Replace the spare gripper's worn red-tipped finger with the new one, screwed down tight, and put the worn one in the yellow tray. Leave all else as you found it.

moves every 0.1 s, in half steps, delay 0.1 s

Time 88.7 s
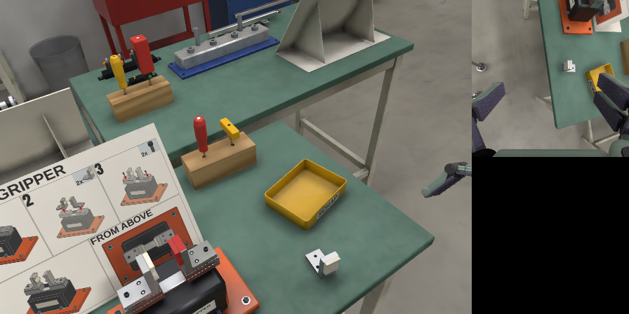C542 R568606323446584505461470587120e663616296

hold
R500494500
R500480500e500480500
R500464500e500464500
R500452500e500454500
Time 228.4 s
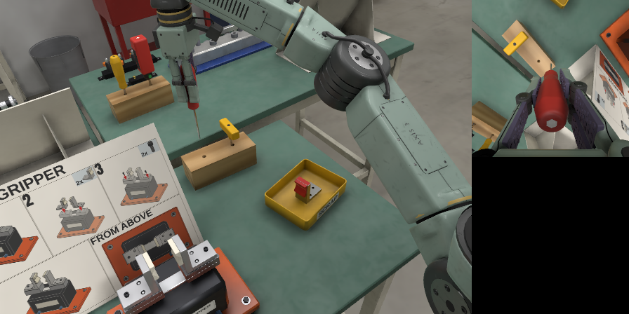C542 R468600418501600499485499401026e540577382

R494536535503488500500
R495550522
R498568514
R499564508500500500500
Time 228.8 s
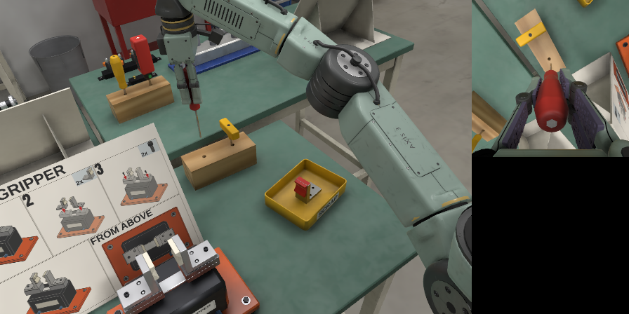C542 R467608425501600500498500400026e538582384

R500544503e516518513
R499522498
hold
hold
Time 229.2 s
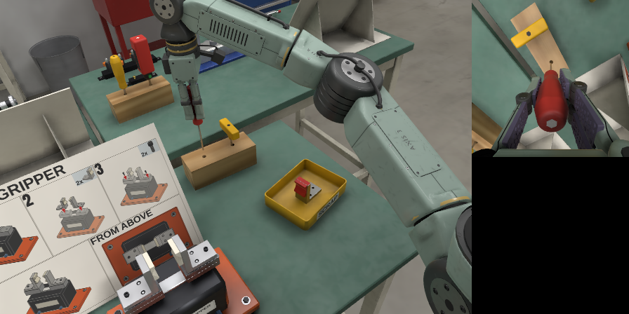C542 R467618426501600501498501400026e542587387

hold
hold
R498510497
R495522497
R496530498
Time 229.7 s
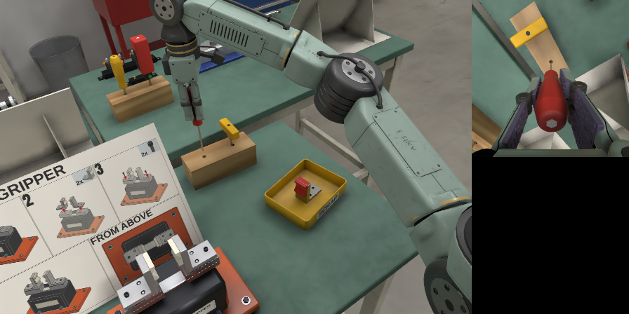C542 R466619426501600500498500400026e542587387

R497532500
R500542500
R500552500
R500576503e514530514
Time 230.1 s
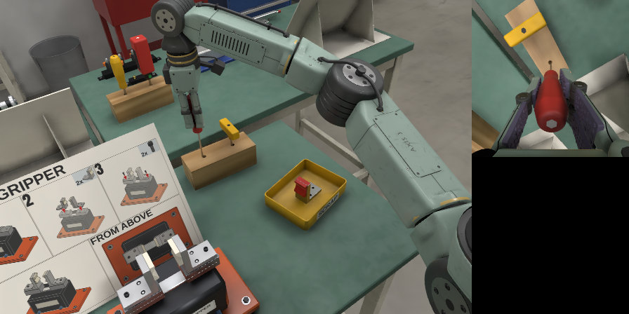C542 R466624426500600501498501400026e543590389

R498596507
R498592507
R495504504500500500500
hold
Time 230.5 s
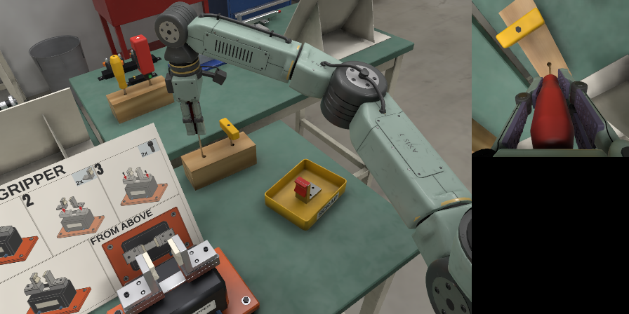C542 R466629425500600501498501400025e545592390

R498504501
hold
hold
hold
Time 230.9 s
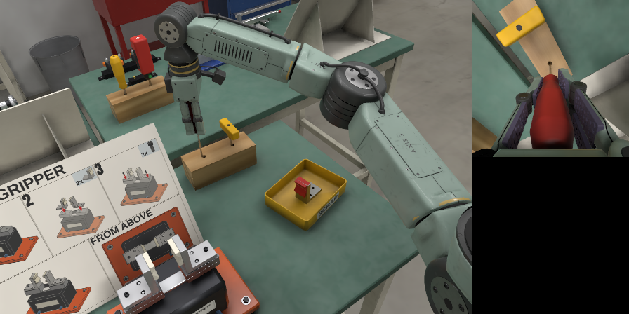C542 R465629425500600501498501400024e545592390

R503502500
R504498502
R507498502
R505504503
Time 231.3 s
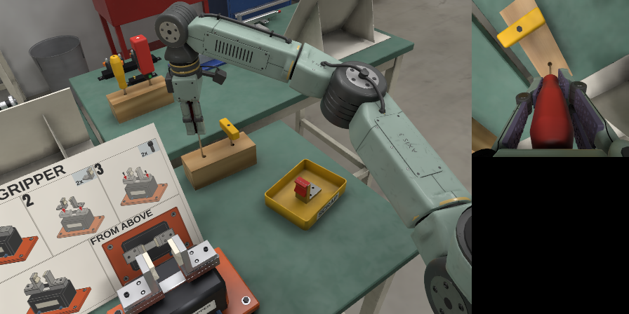C542 R466629426500600501498501400024e546592390

R504508502
R503510500
R500510500
R500508500
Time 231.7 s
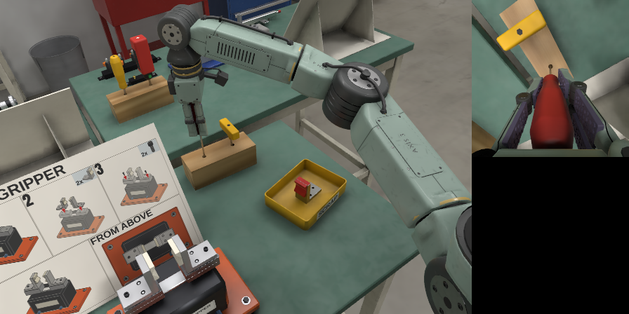C542 R467631426500600501498501400024e547593391

hold
R500502500
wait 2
R500512500
R500524500
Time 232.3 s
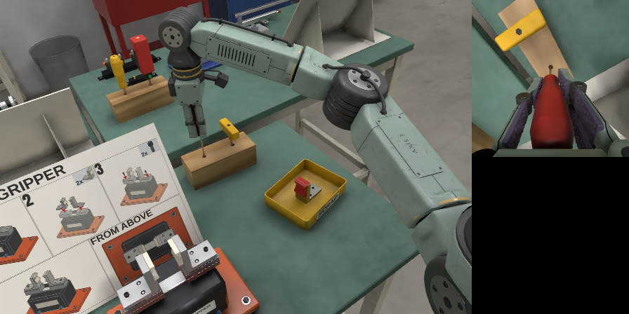C542 R467632426500600501498501400024e547594391

R500538500
R500542500e512516506
R500540500
R502534499
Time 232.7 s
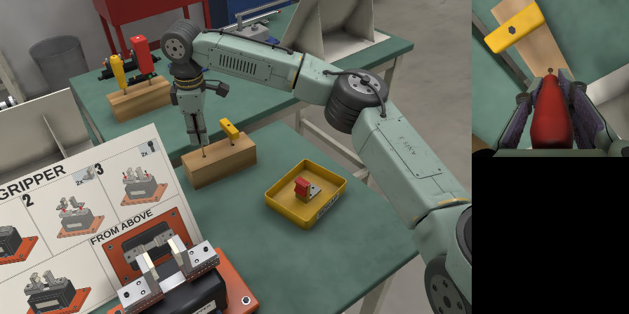C542 R467639426500600501498501400024e548597392

R500526500
R500516500
R500508500
hold
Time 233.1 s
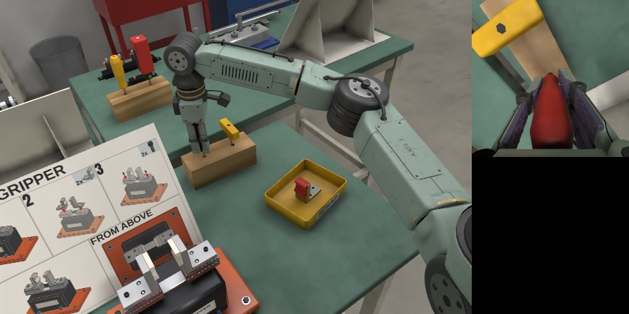C542 R467645426500600501498501400024e549600393

hold
R500500500500500500524
hold
hold
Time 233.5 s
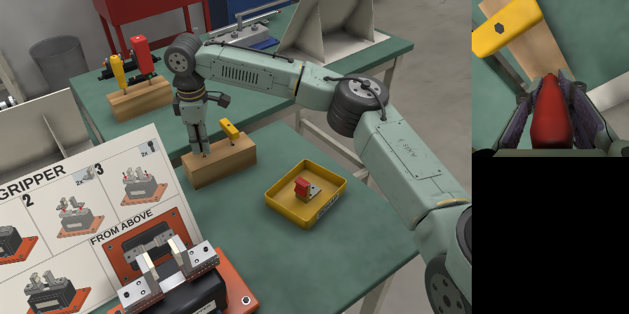C542 R467645426500600501498501400027e549600393

hold
hold
hold
R500494500
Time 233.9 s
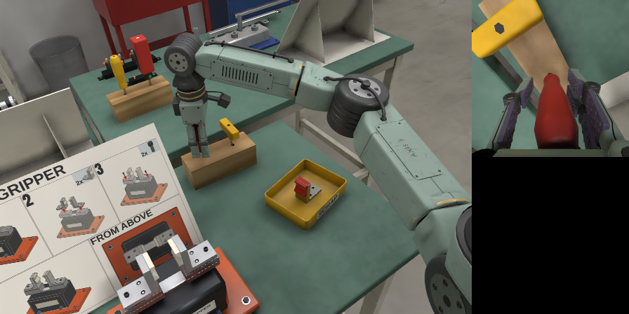C542 R467645426500600501498501400050e549600393

R500482500
R500458500
R500432500
R500410500e482450484
